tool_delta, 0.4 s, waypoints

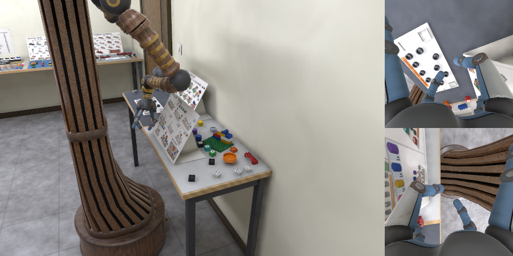R -297 800 1592, -10 94 -31, -95 0 32, 41, tips 0 -31 179, 146 0 157, 0 30 179, -146 0 158. L -250 745 2166, 0 100 0, 71 0 71, 40, tips 0 30 179, 146 0 157, 0 -30 178, -146 0 157. Base. Camera 864, 0 45 89, 100 0 0

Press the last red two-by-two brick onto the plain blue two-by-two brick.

R520519507500501499501t500499500i500500500m501500500r501500500 L500500500500499499501t500500500i499500500m500500500r500500501 B500500500
